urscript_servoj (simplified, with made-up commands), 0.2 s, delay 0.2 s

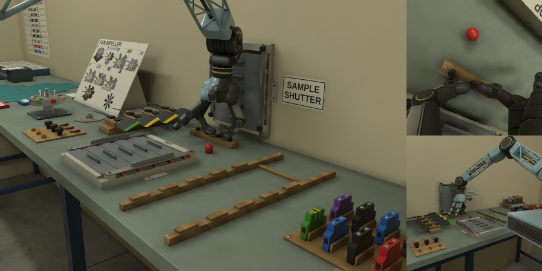R joints 6 58 35 80 -32 54 -95, 811 214 876, -4 5 -100, -65 76 6, 13, tips 0 -20 158, 30 124 157, 0 16 160, -30 125 157. Torso joints 523. Camera 214 -790 1225, 46 84 -29, 88 -48 0
servoj([0.1028, 1.0059, 0.6035, 1.4047, -0.5635, 0.9366, -1.6548])
rq_move(233)
set_thumb([0.000, -0.020, 0.158])
set_index([0.030, 0.124, 0.157])
set_middle([0.000, 0.016, 0.160])
set_ring([-0.030, 0.125, 0.157])
set_torso([0.523])

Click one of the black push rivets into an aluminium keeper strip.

servoj([0.1024, 1.0071, 0.6031, 1.4030, -0.5633, 0.9373, -1.6554])
rq_move(255)
set_thumb([0.000, -0.017, 0.158])
set_middle([0.000, 0.010, 0.160])
